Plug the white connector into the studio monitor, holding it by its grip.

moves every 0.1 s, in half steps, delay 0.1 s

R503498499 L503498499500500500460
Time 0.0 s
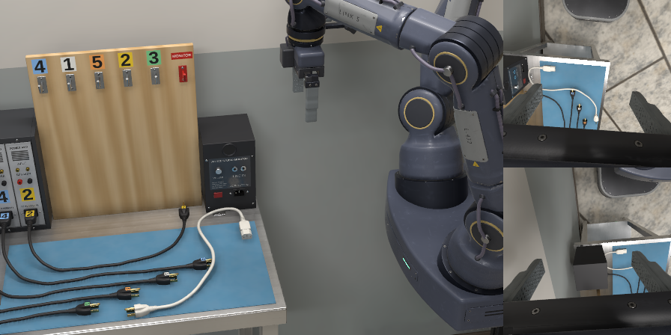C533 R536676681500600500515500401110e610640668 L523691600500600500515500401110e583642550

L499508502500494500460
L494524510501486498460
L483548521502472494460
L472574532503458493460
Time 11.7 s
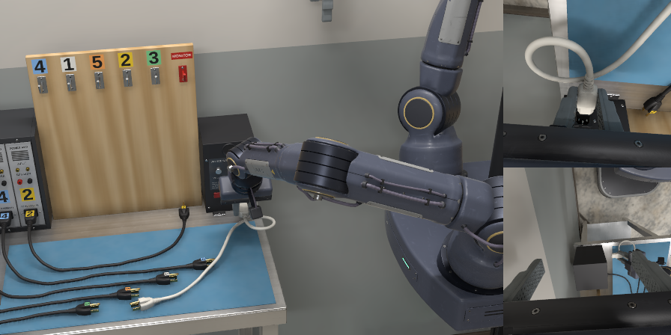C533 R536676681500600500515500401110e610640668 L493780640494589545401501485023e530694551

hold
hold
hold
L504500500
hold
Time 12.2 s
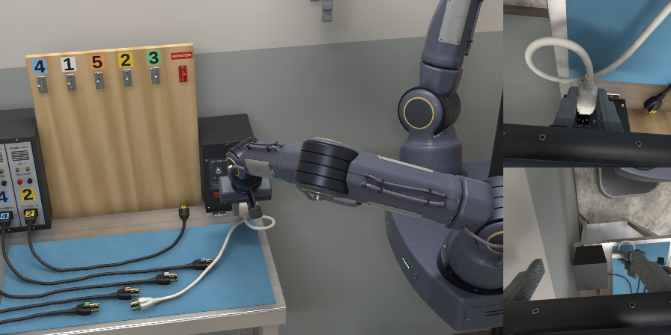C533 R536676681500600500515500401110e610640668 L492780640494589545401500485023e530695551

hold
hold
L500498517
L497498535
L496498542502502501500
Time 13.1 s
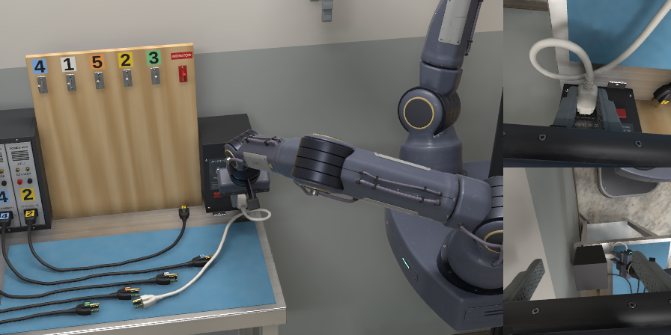C533 R536676681500600500515500401110e610640668 L491780649494589546401500486023e530697559

L500498517
L500498515
hold
R502500501 L501498509
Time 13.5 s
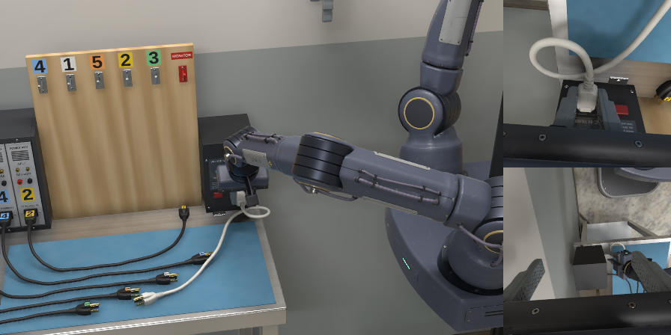C533 R536676680500600500515500401110e610640668 L491780651494589545401500486023e530698562

hold
hold
L503498503
L503498499502498501510
L503498499502500501508
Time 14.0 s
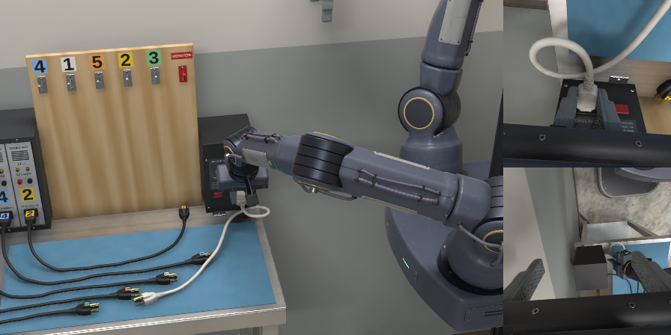C533 R536676681500600500515500401110e610640668 L491780652494589545401500486023e530698562

hold
hold
hold
hold
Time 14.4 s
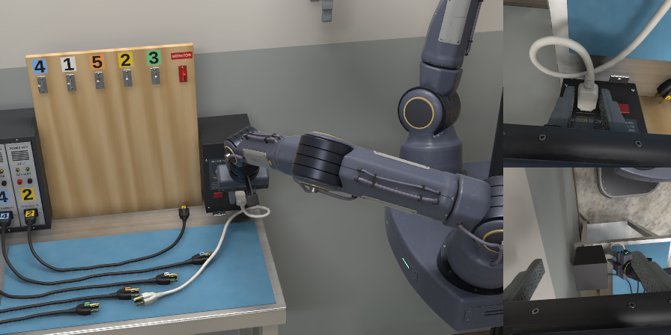C533 R536676681500600500515500401110e610640668 L491780652494589546401500486031e530698562

L502498494
L506498481e499498480
L506498468e499496470
L505498470e500496474
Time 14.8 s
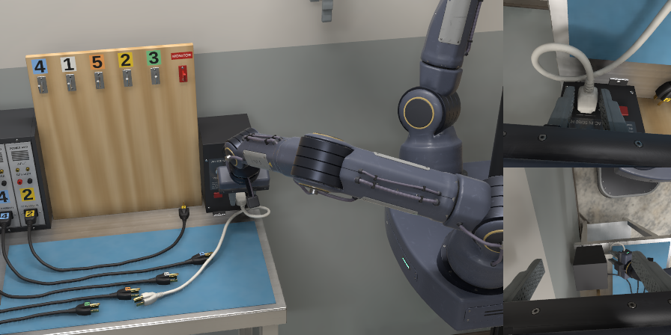C533 R536676681500600500515500401110e610640668 L492780649494589546401500486031e530698560

L504498484e499500487
L503500493
hold
hold
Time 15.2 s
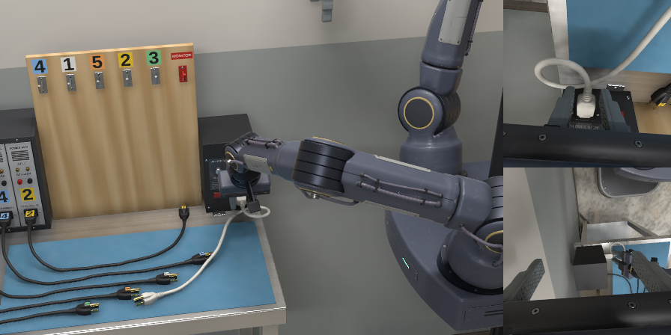C533 R536676681500600500515500401110e610640668 L492780646494589546401500486031e530697556

L503498499500500500485
hold
hold
hold
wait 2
